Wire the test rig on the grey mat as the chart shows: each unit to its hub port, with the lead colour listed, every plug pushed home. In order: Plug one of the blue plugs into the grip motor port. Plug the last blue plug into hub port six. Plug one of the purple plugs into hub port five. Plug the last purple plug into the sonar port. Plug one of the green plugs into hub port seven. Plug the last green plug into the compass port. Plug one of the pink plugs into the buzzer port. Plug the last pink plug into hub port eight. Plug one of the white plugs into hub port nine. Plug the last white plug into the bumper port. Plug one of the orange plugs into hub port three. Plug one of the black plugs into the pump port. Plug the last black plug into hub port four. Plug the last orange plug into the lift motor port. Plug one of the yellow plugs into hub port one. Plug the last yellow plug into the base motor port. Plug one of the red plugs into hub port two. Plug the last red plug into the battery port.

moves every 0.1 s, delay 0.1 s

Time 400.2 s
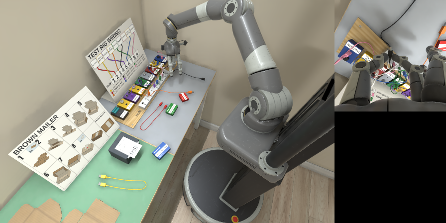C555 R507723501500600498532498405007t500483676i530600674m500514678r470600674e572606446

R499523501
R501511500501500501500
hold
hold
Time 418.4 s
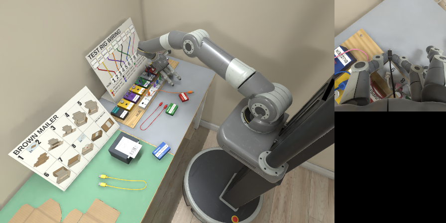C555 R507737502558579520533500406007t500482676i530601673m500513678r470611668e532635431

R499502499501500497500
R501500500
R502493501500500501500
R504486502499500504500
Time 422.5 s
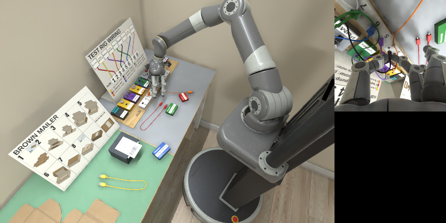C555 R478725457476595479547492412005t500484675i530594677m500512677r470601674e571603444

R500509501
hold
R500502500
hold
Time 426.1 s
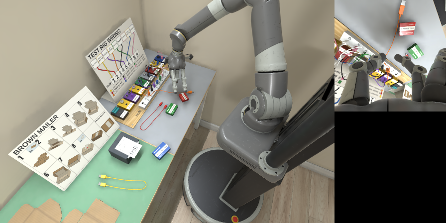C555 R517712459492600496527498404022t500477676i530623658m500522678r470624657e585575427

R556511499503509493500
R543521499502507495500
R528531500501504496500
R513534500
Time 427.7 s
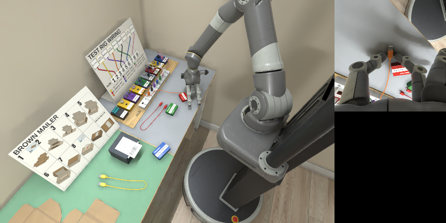C555 R539740459500600500517500401022t500477676i530623658m500522678r470624657e579584434

hold
Rt500499500
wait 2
Rt500499500
Rt500503500m500496500
R500500500t500504500m500495500
hold
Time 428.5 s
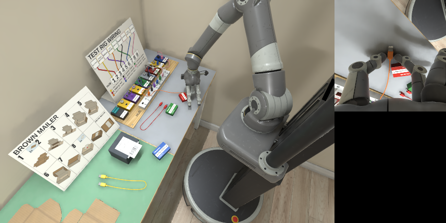C555 R539740459500600501517500401018t500478676i530623658m500519678r470624657e579584434

R500501500t500504500m500495500
Rt500504500m500495500
Rt500505500m500495500
Rt500501500m500497499
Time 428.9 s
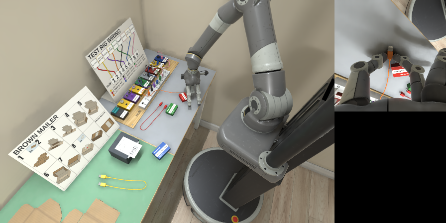C555 R539740459500600501517501401012t500480676i530623658m500516678r470624657e579584434

Rt500504498i500498501m500493497r500496504
Ri500494505r500493506
R500498500t500506498i500493506m500491497r500493506
R500490500i500495504m500492497r500492506
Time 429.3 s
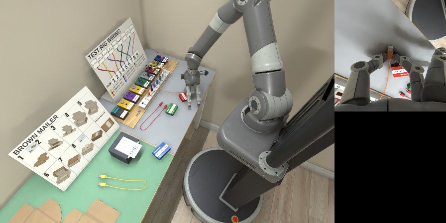C555 R539740459500600501517501401011t500481676i530616665m500515678r470619662e579584434

R499479501i500497502r500492506
R498466503500499500500i500497502r500492506
R497457504499498500500r500492505
R496451505i500496502r500493505
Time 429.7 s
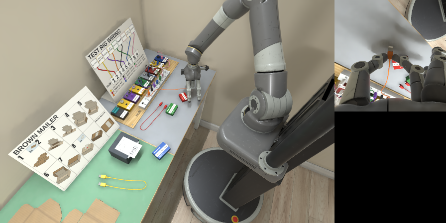C555 R538726460500600501518501402010t500481676i530612667m500515678r470609669e585576428

R495448507499498500500
R494447508i500495503r500495502
R492449511499498500500i500494504r500499500
R485457521499497500500i500494503r500499500
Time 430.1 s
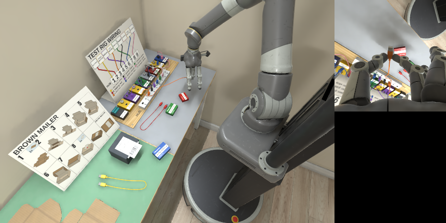C555 R535703464500600500521500402010t500481676i530606671m500515678r470603672e592567418

R477467532499496500500i500496502r500497501
R470485540499496500500
R467501545500496500500i500498501
R466512545500496500500
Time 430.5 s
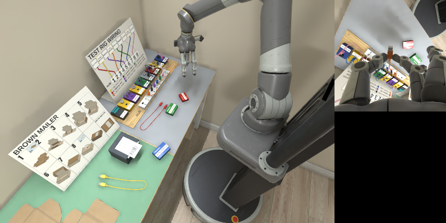C555 R523695480500600499527499404010t500481676i530602673m500515678r470600673e587574426

R468518543500496500500
R473525537501496500500
R478531530
R484536521502498501500
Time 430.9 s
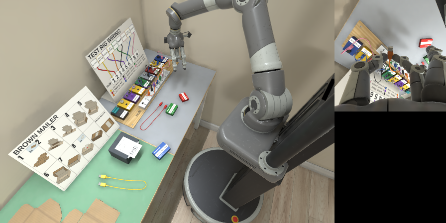C555 R511705496501600498532498405010t500481676i530600674m500515678r470600673e576591439

R489539513
R494540508
R496539506
R497534504
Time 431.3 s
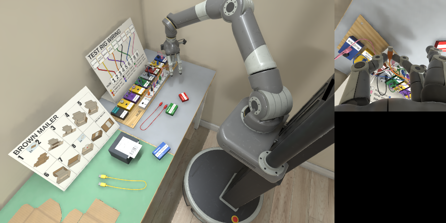C555 R507722501500600499533499406010t500481676i530600674m500515678r470600673e571603445

R498527503
R499515501
hold
R501500500500500500500
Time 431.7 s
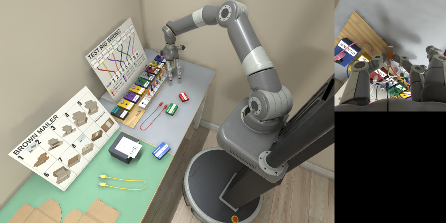C555 R506729502500600500533500406010t500481676i530600674m500515678r470600673e569608446

hold
R500501500
hold
hold
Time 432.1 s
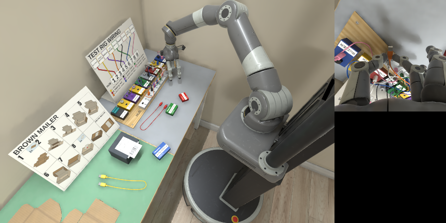C555 R507730502500600500533500406010t500481676i530600674m500515678r470600673e569608447

R500505499
R501510499
R501510500
R500507500
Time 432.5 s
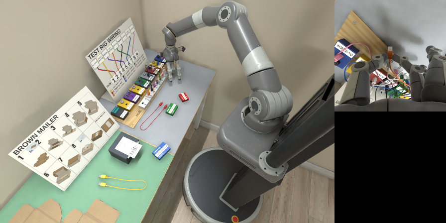C555 R507732502500600500533500406009t500482675i530600674m500514677r470600673e569609447

R501508500
hold
hold
hold
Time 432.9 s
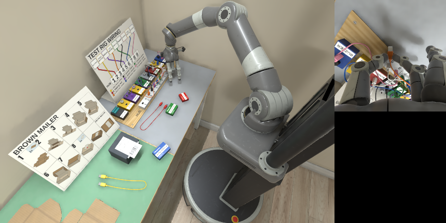C555 R507732502500600500533500406009t500483675i530600674m500515677r470600673e569610447

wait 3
R501507499
R501508499t500503500i500501499m500494499r500502499
Rt500502500i500503498r500504498
Ri500505497m500495499r500505497
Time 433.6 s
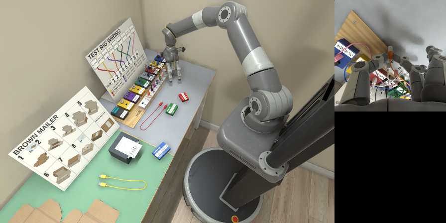C555 R507733501500600500533500406010t500482675i530601673m500516678r470601673e569610447

Ri500506497r500506497
Ri500506497r500505497
Rt500502499i500505497r500505498
Ri500503498r500504498
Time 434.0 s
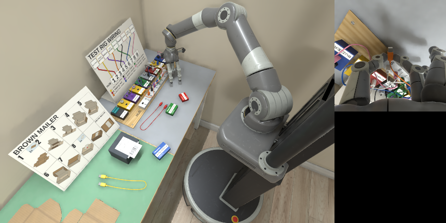C555 R507734501500600500533500406011t500482676i530608670m500516678r470607669e569611447

R500500500501501499500t500504499i500502498m500492498
R500500500503500492500t500505498i500498501m500491497r500498501
R500501500505500485500i500495503r500496502
R498501500506500483500i500494504r500495503
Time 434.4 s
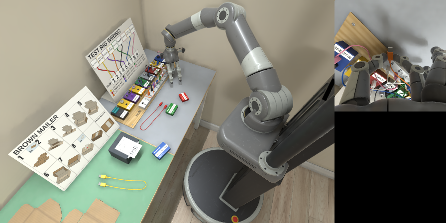C555 R507734502508600503533500406011t500482676i530609669m500515679r470609669e562611445

R499501500506500482500i500494504r500494503
R501502501506500481500i500495503r500494503
R500504500506500481500
R499506500507500481500
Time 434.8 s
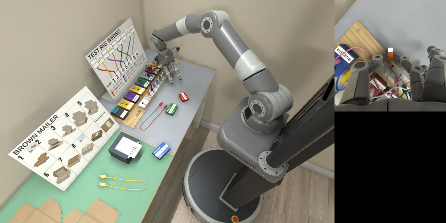C555 R508735502534594511533499405010t500482676i530602673m500515678r470602672e545619438

R499505500507500481500
R499506499506500483500
R498506499505500486500
R498504499503500491500
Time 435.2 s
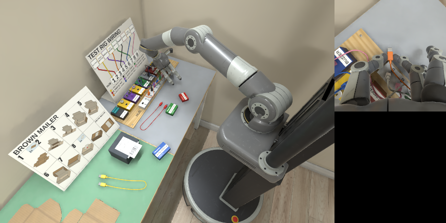C555 R508737502556581519532500405009t500482675i530601673m500515678r470601673e532633431

R498503499502500495500
R499502499
R499501500
R501494501500499502500
